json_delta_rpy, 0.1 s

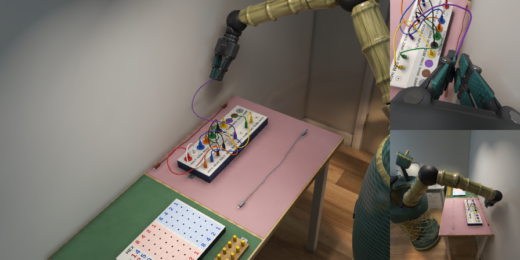R 835 -431 237, 20 55 -81, 97 -25 7, 10. Base. Camera 189 974 1270, 37 -67 -65, -90 -42 -9

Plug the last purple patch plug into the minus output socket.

{"arm": {"position": {"x": -10.8, "y": 0.9, "z": -6.3}, "rotation": {"roll": 6.3, "pitch": -1.4, "yaw": 0.3}, "grip": 0.00}}
